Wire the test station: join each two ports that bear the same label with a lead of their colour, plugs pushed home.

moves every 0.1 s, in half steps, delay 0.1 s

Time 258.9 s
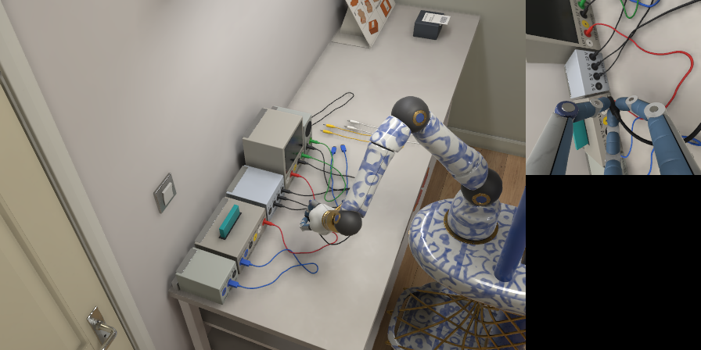C545 R501832532459565564505571430008t500486644i510506644m491505645e571738537

R433512434505464512500
R433516434505464512500
R433522434503464510500e467536486
R433524436502464512500
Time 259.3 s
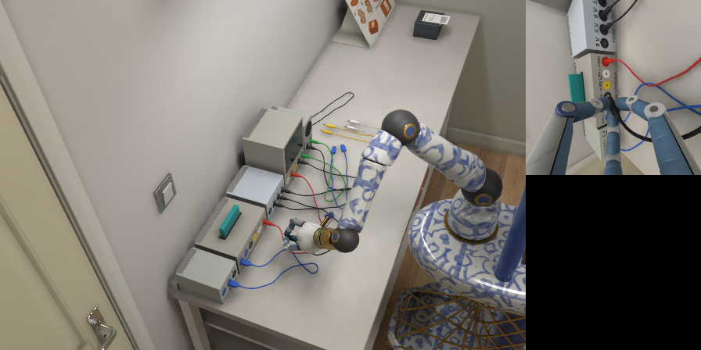C545 R485835517439559553517575436008t500486644i510506644m491505645e564744531

R434528438500464513500i481493488m518497490
R432532439500462513500
R432536445500462513500
R431540453500464513500m518496490
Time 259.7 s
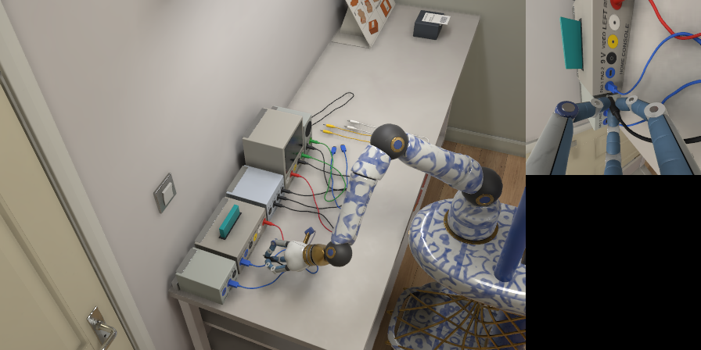C545 R470842502422553535527578443008t500487644i510506644m491505645e557753528

R436542468499468511500t500506497
R446540483498474510500
R460534500498482507500
R471526509498490504500
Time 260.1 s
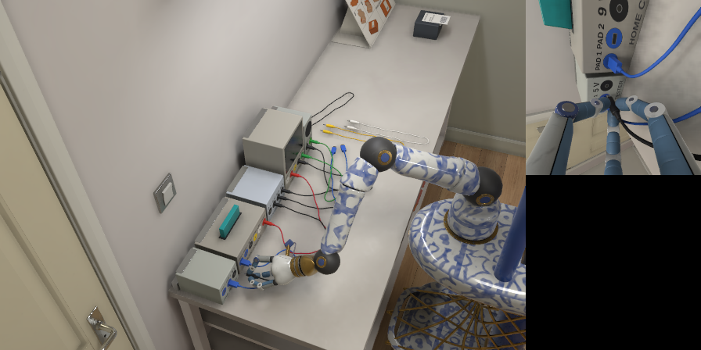C545 R457850495413547518532580449008t500487644i510506644m491505645e551764528

R485514510
R495504507500498500500
R500500503t500510495i485491490m515491490
hold
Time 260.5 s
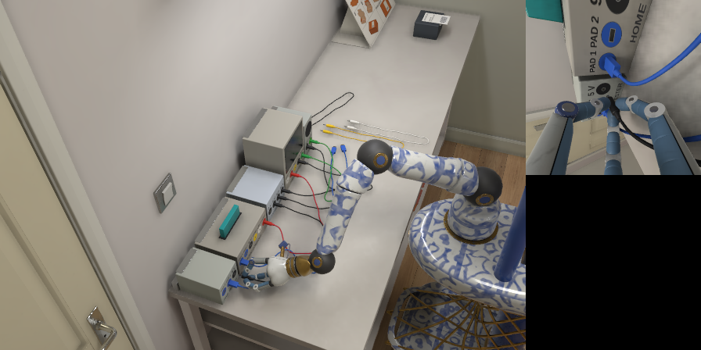C545 R454853496412546515533580450008t500487644i510506644m491505645e549768530

hold
hold
R495500504501498504500i485491491
R490502506502496509500
